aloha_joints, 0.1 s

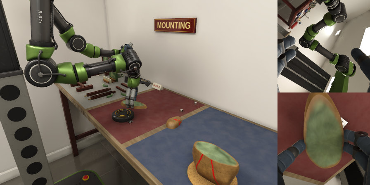R joints 14 -19 115 33 -78 126, 362 -227 85, -10 5 -99, -76 -64 5, 58, tips 0 -37 145, 12 38 146, -12 37 146. L joints 0 23 53 116 -107 131, 478 19 283, -65 -76 0, 50 -42 76, 91, tips 0 55 145, 12 -54 146, -12 -54 146. Torso joints 789. Base. Camera -94 -930 480, 53 76 -38, 81 -59 -4
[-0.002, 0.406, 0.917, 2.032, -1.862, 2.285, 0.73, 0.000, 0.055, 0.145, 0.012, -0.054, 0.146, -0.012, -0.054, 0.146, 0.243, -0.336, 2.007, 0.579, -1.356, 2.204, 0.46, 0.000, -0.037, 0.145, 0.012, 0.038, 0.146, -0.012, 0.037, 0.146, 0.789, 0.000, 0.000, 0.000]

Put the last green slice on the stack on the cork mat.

[-0.002, 0.407, 0.916, 2.032, -1.863, 2.285, 0.73, 0.000, 0.055, 0.145, 0.012, -0.054, 0.146, -0.012, -0.054, 0.146, 0.513, -0.318, 2.026, 0.607, -1.460, 2.150, 0.34, 0.000, -0.014, 0.140, 0.012, 0.019, 0.142, -0.012, 0.018, 0.142, 0.789, 0.000, 0.000, 0.000]
